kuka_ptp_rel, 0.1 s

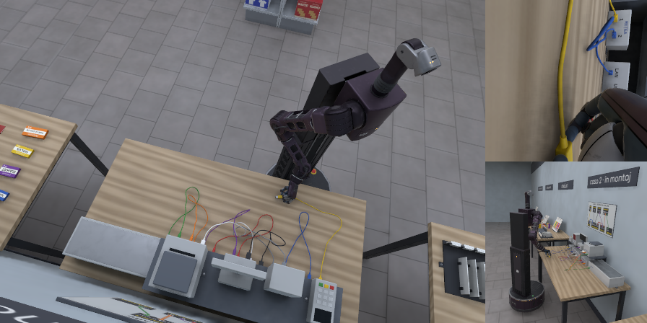R joints -45 17 -13 100 -65 -60 58, 125 -315 803, -16 -68 -71, 97 -23 0, 8, tips 14 24 90, 15 51 92, 6 38 53, -8 34 48, -18 35 43. Torso joints 841. Base. Camera 426 -771 2210, -36 23 -90, 43 90 6

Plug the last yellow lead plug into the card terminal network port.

; hold
